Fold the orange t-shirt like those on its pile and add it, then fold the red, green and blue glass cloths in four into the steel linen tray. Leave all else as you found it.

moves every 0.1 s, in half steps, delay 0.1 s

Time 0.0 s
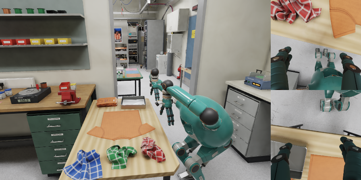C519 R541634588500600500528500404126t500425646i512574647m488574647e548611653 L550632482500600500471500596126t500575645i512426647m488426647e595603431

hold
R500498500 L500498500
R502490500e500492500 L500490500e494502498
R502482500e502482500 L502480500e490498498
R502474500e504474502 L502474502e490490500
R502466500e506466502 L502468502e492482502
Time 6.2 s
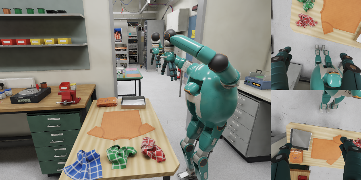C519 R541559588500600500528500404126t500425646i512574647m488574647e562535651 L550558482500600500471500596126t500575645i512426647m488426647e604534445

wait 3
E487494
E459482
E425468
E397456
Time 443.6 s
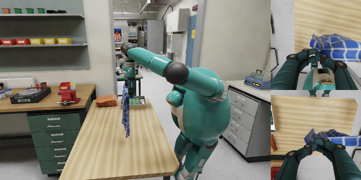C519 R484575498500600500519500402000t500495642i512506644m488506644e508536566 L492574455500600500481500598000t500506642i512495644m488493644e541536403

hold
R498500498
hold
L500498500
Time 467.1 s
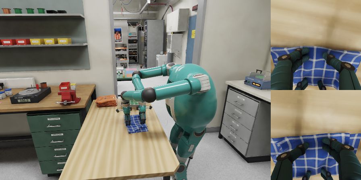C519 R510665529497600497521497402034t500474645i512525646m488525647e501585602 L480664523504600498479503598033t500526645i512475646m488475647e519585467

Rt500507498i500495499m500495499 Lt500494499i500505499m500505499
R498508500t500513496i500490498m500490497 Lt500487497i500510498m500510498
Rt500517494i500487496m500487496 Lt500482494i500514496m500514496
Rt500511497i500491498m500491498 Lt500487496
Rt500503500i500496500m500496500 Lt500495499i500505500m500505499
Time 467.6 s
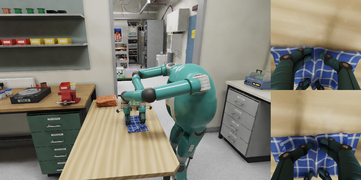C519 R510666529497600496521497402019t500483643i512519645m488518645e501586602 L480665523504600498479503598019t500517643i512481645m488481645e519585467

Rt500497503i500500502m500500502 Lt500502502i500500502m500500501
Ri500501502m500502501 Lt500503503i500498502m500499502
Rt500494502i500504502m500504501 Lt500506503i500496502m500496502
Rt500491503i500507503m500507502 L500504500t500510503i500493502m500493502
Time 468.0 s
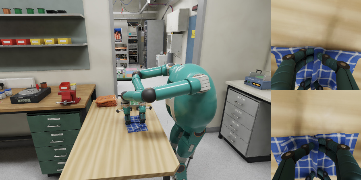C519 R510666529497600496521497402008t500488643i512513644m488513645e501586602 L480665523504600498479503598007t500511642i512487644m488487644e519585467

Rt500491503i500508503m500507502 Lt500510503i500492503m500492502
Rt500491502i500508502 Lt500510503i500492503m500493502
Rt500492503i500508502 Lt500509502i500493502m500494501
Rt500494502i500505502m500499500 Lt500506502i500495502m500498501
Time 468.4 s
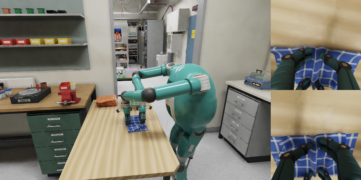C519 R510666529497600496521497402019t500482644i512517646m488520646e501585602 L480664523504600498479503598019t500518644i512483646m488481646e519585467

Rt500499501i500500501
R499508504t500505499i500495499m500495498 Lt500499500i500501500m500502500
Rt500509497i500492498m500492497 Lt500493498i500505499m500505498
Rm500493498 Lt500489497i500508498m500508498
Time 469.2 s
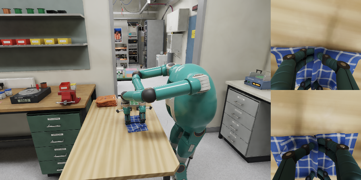C519 R510666529497600496521497402007t500489643i512512644m488513645e501586602 L480665523504600498479503598005t500510642i512489644m488487645e519585467

Lm500502500
Rt500504499i500496500m500496499
Rt500508497i500493498m500493497 L500506500t500497499i500503500m500503500
Rt500516493i500487495m500487495 Lt500490495i500509497m500508497
R500506502t500521488i500483492m500483492 Lt500483491i500514494m500513494
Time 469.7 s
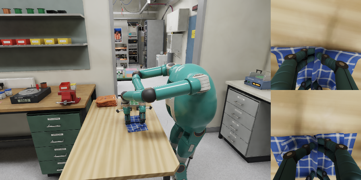C519 R510666529497600496521497402002t500490643i512510644m488510644e501586602 L480665523504600498479503598002t500509643i512490644m488490645e519585467

R500508502t500523486i500481491m500481491 L500508500t500477486i500519491m500518491
Rt500523486i500481491 Lt500476486i500520491m500519491
Lt500477486
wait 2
R501496504 L500496498
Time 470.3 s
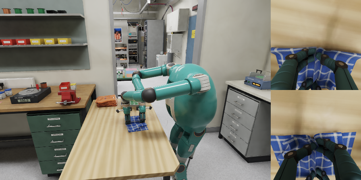C519 R510666529497600496521497402000t500493642i512508644m488507643e501586602 L480665523504600498479503598000t500508642i512492644m488491644e519585467

R503484505e496482499 L502484498
R504472503m500483492 L500470500t500476486
R504462499t500521487i500482491 L502460500m500519491
R504456499t500522487 L502458498t500476485
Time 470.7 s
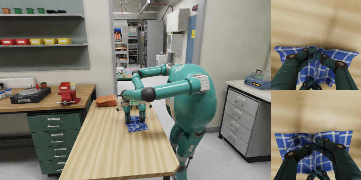C519 R510662530497600496521497402000t500494642i512507644m488506643e500583603 L480660523504600498479503598000t500508643i512493644m488491644e519583466

R504456501 L502458498i500519490
R502456500i500481491 L502458500m500520490
R504460501t500522486m500483491 L502460500
R504466499 L502468498
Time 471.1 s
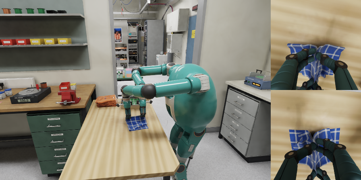C519 R510652529497600496521497402000t500494642i512507644m488506644e500577603 L481651523504600498479503598000t500507643i512493644m488491644e519577464

R502476500m500482491 L502476498
R502486500 L502486500
hold
R500500500t500523486
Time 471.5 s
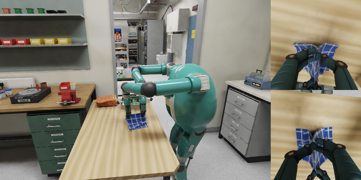C519 R511647529497600496521497402000t500494642i512507644m488506644e500574604 L481647523504600498479503598000t500507643i512493644m488491644e519574463

hold
R500498500i500480490 L498498500
R500486498 L498486500
R500472498 L500472498500502500500
R500466498500502500500 L501466496
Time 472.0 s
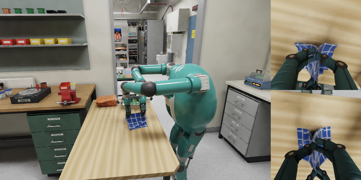C519 R511645529497600496521497402000t500494642i512507645m488506644e500573604 L481644523504600498479503598000t500507643i512493644m488491644e519574463

R501466496 L501466496500502500500
R501468492 L500470498
R501468492500502500500 L499470496500502500500
R501472492 L499470494
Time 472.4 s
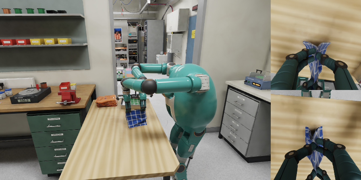C519 R511638528497600496520497402000t500494642i512507645m488506644e500569603 L481637522504600498480503598000t500507643i512493644m488491644e519569462

R503474492 L501472494500502500500
R503474490500502498500 L501476492500504500500
R504476486500504498500 L502476490
R502478484 L500478488500502500500
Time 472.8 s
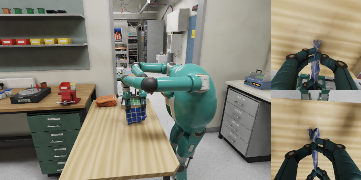C519 R511632526497600496518497402000t500494642i512507645m488506644e500566602 L482631521504600498483503598000t500507643i512493644m488491644e519566460

R502478484500502500500 L500480486500502500500
R505480483500502500500 L502482484
R505484481500504500500 L502482484500502500500
R504490488 L502490488
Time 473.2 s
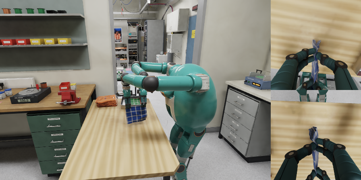C519 R512628523497600496517497401000t500494642i512507645m488506644e500563598 L482627518504600498484502599000t500507643i512493644m488491644e520564457

R501496496
hold
hold
hold
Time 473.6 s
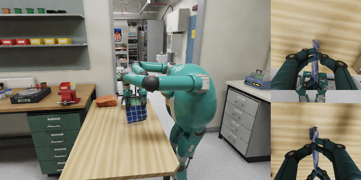C519 R512627522497600497515497401000t500494642i512507645m488506644e500563597 L482626517504600498484502599000t500507643i512493644m488491644e521563456

L498500500
hold
hold
hold
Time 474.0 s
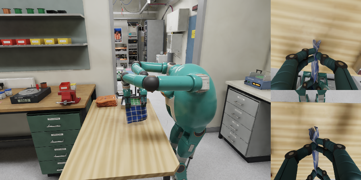C519 R512627521497600497515497401000t500494642i512507645m488506644e500563597 L482626517504600498484502599000t500507643i512493644m488491644e520563456

R502500500
hold
hold
hold
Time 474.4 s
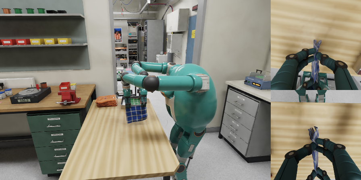C519 R512627522497600497515497401000t500494642i512507645m488506644e500563597 L482626517504600498484502599000t500507643i512493644m488491644e520563456

hold
hold
hold
hold
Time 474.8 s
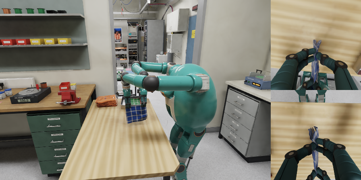C519 R512627522497600497515497401000t500494642i512507645m488506644e500563597 L482626517504600498484502599000t500507643i512493644m488491644e520563456

hold
hold
hold
hold
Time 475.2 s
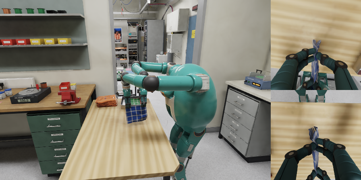C519 R512627522497600497515497401000t500494642i512507645m488506644e500563597 L482626517504600498484502599000t500507643i512493644m488491644e520563456

B499497499
B499493499
B499488498
B499483496
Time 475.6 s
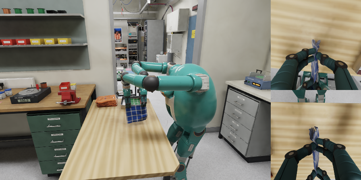C519 R512627523497600497515497401000t500494642i512507645m488506644e500563598 L482626518504600498484502599000t500507643i512493644m488491644e520563457

B499479495
B499476495
B499472494
B499469494
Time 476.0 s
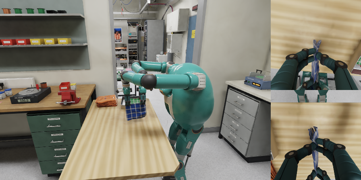C519 R511627534497600497514497401000t500494642i512507645m488506644e500563608 L481626530504600498486502599000t500507643i512493644m488491644e519563467

B499466493
B498464492
B498463492
L500500500500502500500 B498462492
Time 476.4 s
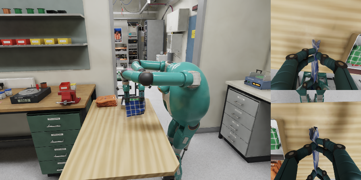C519 R509627548497600497512497401000t500494642i512507645m488506644e500563624 L479626545504600498488502599000t500507643i512493644m488491644e516563483

B498462492
B498462492
B498464492
B498465493
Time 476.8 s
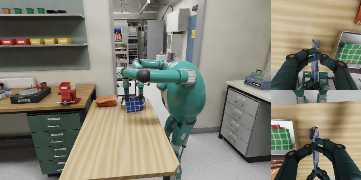C519 R508627569497600497509497400000t500494642i512507645m488506644e500563643 L478626566504600498491503600000t500507643i512493644m488491644e513563501

B499467493
B499470494
B499473494
B499477495
